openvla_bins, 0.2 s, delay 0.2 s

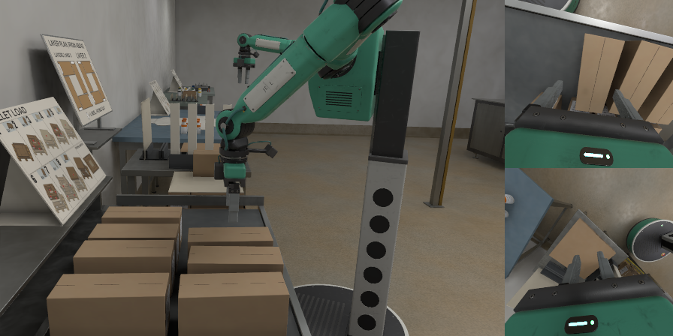R -49 -462 2151, -6 97 25, 84 19 -50, 33. L -50 99 978, -5 96 26, 11 27 -96, 99. Base. Camera 1267, 4 -97 -26

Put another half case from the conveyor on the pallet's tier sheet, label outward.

128 128 128 128 128 128 76 128 128 127 129 128 128 230 128 128 128
